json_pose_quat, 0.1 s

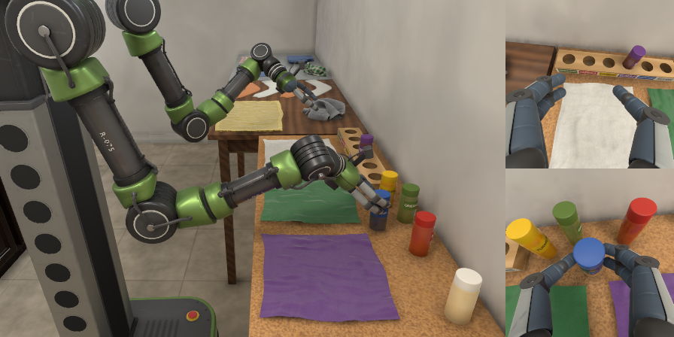R 685 -120 900, 77 -5 -64, -6 -100 0, 35, tips 0 -27 145, 12 25 146, -12 26 146. L 607 370 993, 77 -5 -64, -6 -100 0, 69, tips 0 43 146, 12 -43 146, -12 -43 146. Base. Camera 378 -862 1369, 1 89 -45, 100 -3 -2
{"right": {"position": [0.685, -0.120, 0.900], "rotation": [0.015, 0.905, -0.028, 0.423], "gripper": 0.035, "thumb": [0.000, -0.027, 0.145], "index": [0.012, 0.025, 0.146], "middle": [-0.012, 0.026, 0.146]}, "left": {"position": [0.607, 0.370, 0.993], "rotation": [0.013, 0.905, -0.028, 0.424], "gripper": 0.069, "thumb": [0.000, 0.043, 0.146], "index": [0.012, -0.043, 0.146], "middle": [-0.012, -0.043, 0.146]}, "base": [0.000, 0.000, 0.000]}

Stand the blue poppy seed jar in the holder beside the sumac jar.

{"right": {"position": [0.685, -0.120, 0.936], "gripper": 0.020, "thumb": [0.000, -0.014, 0.141], "index": [0.012, 0.015, 0.143], "middle": [-0.012, 0.017, 0.144]}, "left": {"gripper": 0.070, "thumb": [0.000, 0.044, 0.146], "index": [0.012, -0.043, 0.147], "middle": [-0.012, -0.043, 0.147]}}
